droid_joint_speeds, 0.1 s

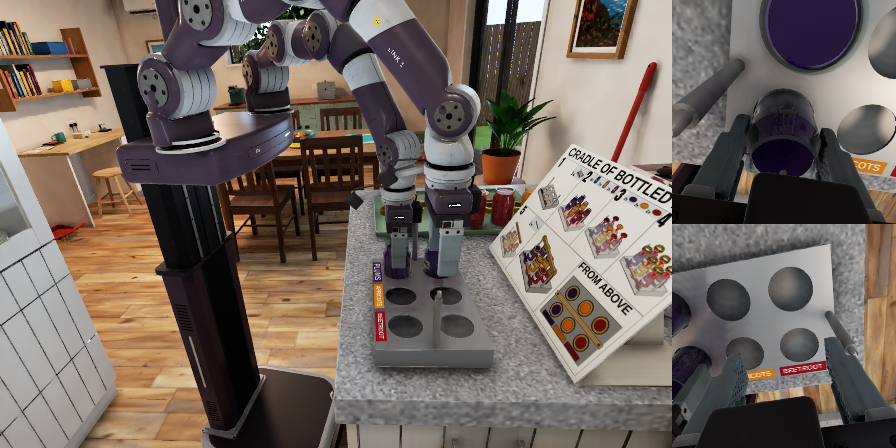R joints 9 49 16 75 0 40 -21, 535 -266 176, 0 1 -100, 19 -98 -1, 67. L joints -39 67 9 68 0 35 49, 449 -121 87, 0 0 -100, 18 -98 0, 57. Torso joints 944. Base. Camera 512 -791 480, -25 87 -43, 97 25 -6

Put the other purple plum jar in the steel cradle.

[0.00, 0.00, 0.00, 0.00, 0.00, 0.00, 0.00, 0.29, 0.00, 0.00, 0.00, 0.00, -0.01, 0.01, -0.03, 0.24, 0.000, 0.000, 0.000, 0.00]
